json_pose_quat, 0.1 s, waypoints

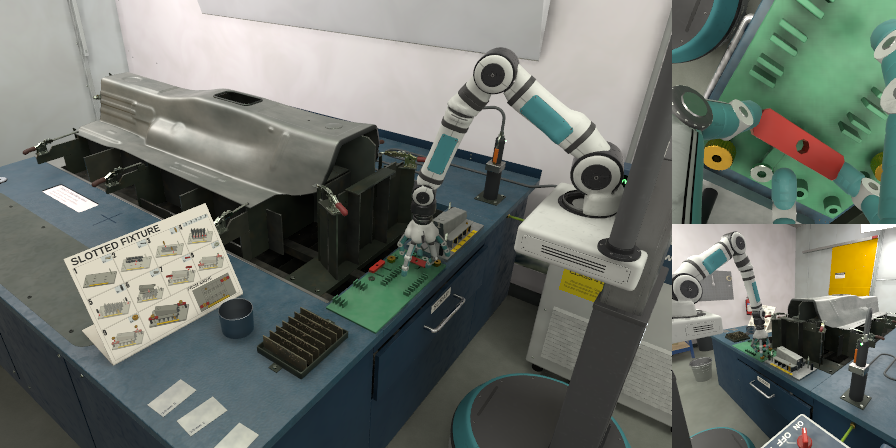R 490 82 49, 0 -6 -100, 94 -34 2, 52, tips 0 -37 145, 89 -29 145, 24 40 147, -10 14 138, -91 -30 145. Base. Camera -166 1357 996, 54 -68 -50, -78 -62 0
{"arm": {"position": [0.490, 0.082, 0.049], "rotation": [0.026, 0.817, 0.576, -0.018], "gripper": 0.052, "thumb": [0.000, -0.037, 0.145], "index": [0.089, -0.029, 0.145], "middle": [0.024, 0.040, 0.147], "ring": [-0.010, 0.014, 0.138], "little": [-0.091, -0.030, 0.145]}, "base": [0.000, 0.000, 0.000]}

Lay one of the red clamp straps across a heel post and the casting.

{"arm": {"position": [0.495, 0.071, 0.089], "rotation": [0.037, 0.840, 0.541, -0.004], "gripper": 0.036, "thumb": [0.000, -0.016, 0.136], "middle": [0.012, 0.008, 0.135], "ring": [-0.011, 0.015, 0.139], "little": [-0.090, -0.029, 0.145]}, "base": [0.000, 0.000, 0.001]}
